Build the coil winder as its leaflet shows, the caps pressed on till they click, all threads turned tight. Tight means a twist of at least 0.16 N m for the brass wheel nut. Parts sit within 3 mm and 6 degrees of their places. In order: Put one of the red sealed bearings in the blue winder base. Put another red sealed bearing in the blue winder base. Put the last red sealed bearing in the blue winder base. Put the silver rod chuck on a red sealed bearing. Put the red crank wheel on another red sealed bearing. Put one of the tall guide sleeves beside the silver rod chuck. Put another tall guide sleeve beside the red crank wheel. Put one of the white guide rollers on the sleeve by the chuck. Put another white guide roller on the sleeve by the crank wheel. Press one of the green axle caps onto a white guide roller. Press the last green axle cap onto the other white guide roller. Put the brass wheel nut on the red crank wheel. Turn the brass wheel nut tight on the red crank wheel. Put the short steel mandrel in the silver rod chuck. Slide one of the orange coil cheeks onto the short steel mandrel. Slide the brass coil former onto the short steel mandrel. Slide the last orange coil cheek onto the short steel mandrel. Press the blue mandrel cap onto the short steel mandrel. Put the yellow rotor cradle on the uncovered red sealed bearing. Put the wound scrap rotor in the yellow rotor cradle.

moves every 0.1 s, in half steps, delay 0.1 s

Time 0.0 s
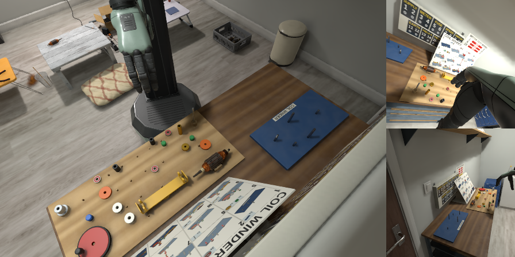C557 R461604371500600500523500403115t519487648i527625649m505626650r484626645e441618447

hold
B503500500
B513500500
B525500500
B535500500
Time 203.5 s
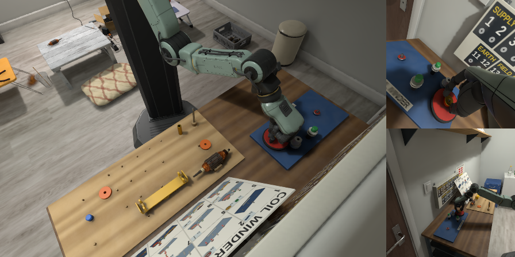C557 R564652341500600500571500430000t503542648i536569649m508554584r487550574e478619415

Rt510504499i495496498
Rt511505499i494496498
Rt511505498i493496497
Rt512506498i493496498
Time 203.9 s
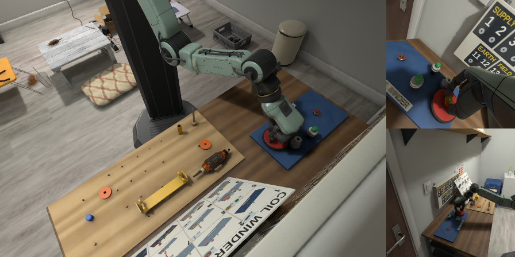C557 R564652341500600500571500430006t508538649i531573650m508554584r487550574e478619415

Rt512507498i494494498
Rt510508498i495493498
Rt508509498
Rt503499500i498502500
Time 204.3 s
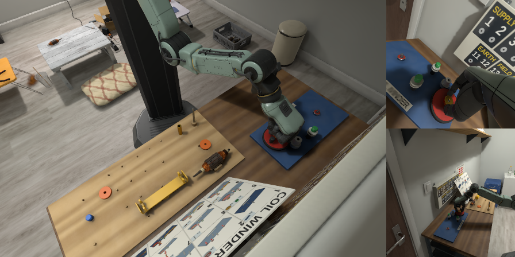C557 R564652341500600500571500430010t517535649i522576650m508554584r487550574e478619415

Rt502496500i499505500
Rt500496500i501505500
Rt493499500i506502500
Rt486503500i513497500
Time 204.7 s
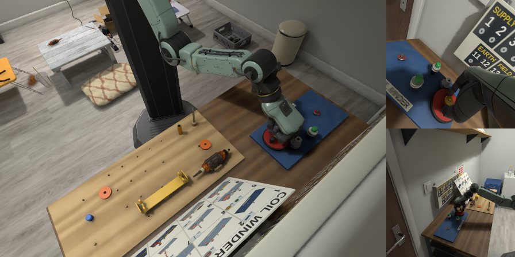C557 R564652341500600500571500430016t519532649i521580650m508554584r487550574e478619415

Rt484508500i515493500
Rt489509499i511491499
Rt497509499i503492499
Rt504509499i497491499
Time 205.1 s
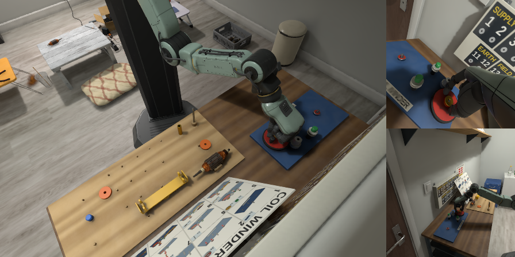C557 R564652341500600500571500430005t501540648i538573650m508554584r487550574e478619415

Rt507509499i494491498
R500500500t509506500i496494499
Ri496496499
Rt509505499i495496498
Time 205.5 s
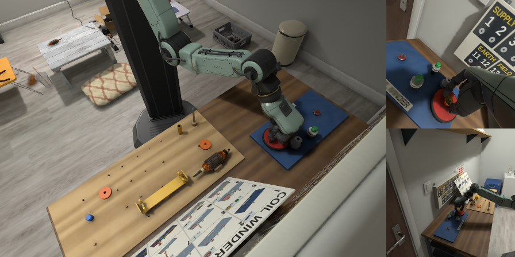C557 R564652341500600500571500430001t504542648i535569650m508554584r487550574e478619415

Rt510505499i494496498
Rt511505498i494496497
Rt512505498i494496497
Rt512507498i494495498
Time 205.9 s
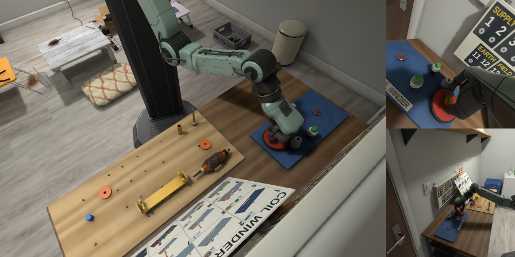C557 R564652341500600500571500430007t509538648i529574650m508554584r487550574e478619415

Rt511508498i494494498
Rt509509498
Rt504499500i497501500
Rt502496499i498504500
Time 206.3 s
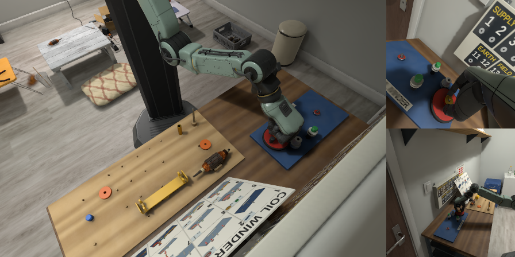C557 R564652341500600500571500430010t518535649i522577650m508554584r487550574e478619415

Rt501496499i499505500
R500500500t496498500i504503500
Rt489501500i511499500
Rt484506500i515494500
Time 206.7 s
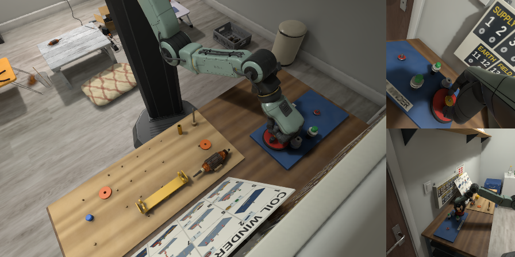C557 R564652341500600500571500430017t516532648i523581650m508554584r487550574e478619415

Rt486509500i514491500
Rt493509500i506492500
Rt502509500i499491499
Rt507510499i494491498
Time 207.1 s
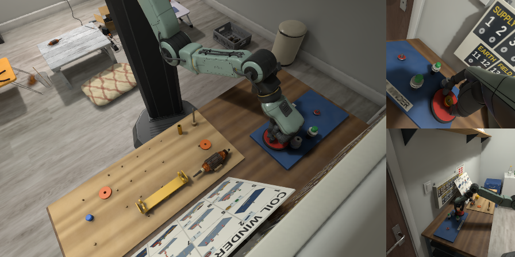C557 R564652341500600500571500430003t501541648i538572650m508554584r487550574e478619415

Rt509506500
hold
Rt509505499i496496498
Rt510505499i495496498
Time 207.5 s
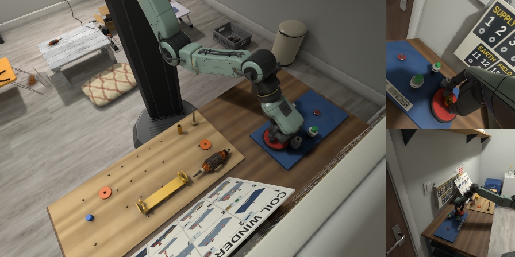C557 R564652341500600500571500430001t504542649i535570650m508554584r487550574e478619415

Rt511504499i494496498
Rt511505498i493496497
Rt512506498i493495498
Rt511507498i493494498
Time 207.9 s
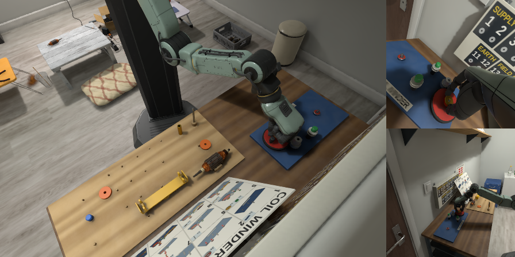C557 R564652341500600500571500430008t511537649i528575650m508554584r487550574e478619415

Rt510508498i495493498
Rt505500499i496501499
Rt503498499i499503499
Rt502496500i500505500
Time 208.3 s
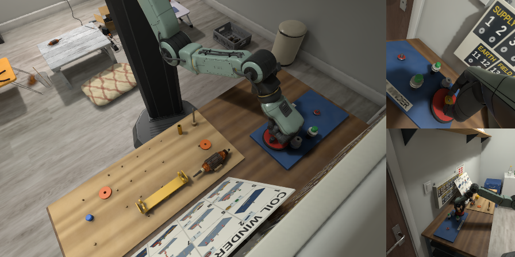C557 R564652341500600500571500430012t518534648i521578650m508554584r487550574e478619415

Rt498497500i502504500
Rt492499500i508501500
Rt486504500i514496500
Rt484508500i515492500
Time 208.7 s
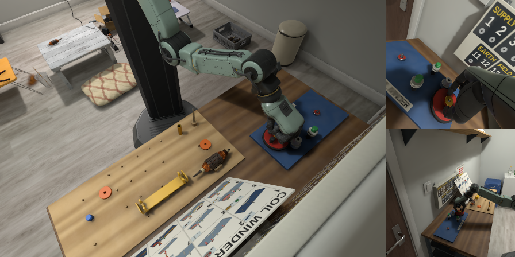C557 R564652341500600500571500430016t514532648i527581650m508554584r487550574e478619415

Rt490509500i509491500
Rt498509499i501491499
Rt506510499i496491498
Rt508510499i495491498
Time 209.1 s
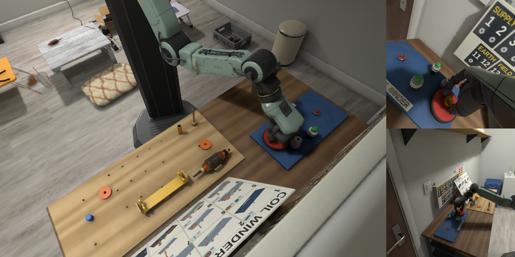C557 R564652341500600500571500430001t502542648i537570649m508554584r487550574e478619415

Rt508506500i496495499
Rt509505500i496496499
Rt509504499i495496498
Rt510505499i494497498
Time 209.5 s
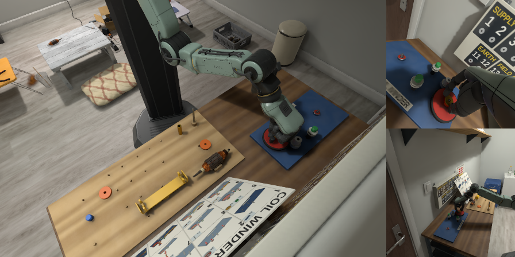C557 R564652341500600500571500430002t505541649i535570650m508554584r487550574e478619415

Rt511505498i493496497
Rt512506498i493496498
Rt512507498i494495498
Rt511508498i495493498
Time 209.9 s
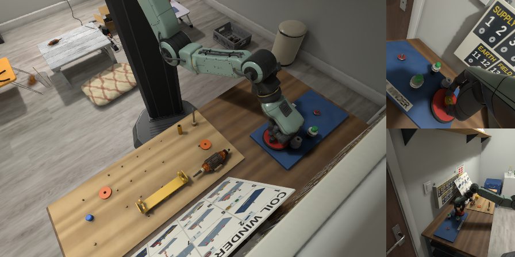C557 R564652341500600500571500430009t512537649i527575650m508554584r487550574e478619415

Ri496493498
Rt504499500i497502500
Rt502496499i499505500
Rt500496499
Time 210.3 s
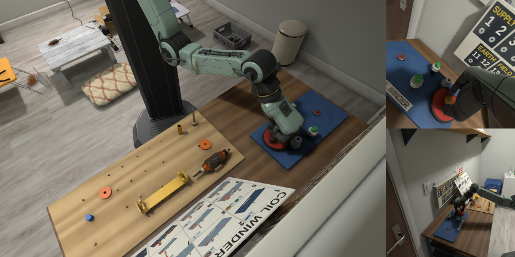C557 R564652341500600500571500430012t519534649i521578650m508554584r487550574e478619415

Rt495498500i506502500
Rt488502500i512498500
Rt484507500i515493500
Rt486509500i512492500
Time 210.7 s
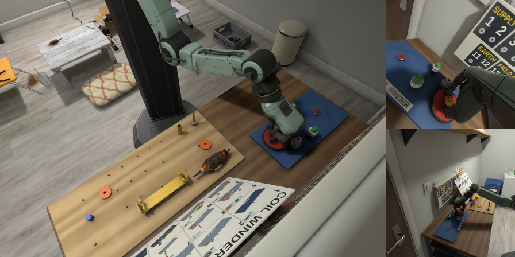C557 R564652341500600500571500430015t510533648i530580650m508554584r487550574e478619415

Rt495509500i505492499
Rt503510499i498491498
Rt508510499i494491498
R500500500t509506500
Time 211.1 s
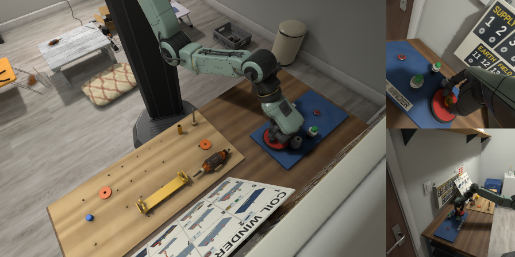C557 R564652341500600500571500430000t502543648i537569649m508554584r487550574e478619415

Ri496496499
Rt509504499i496496498
Rt510505499i495496498
Rt511505498i494496498
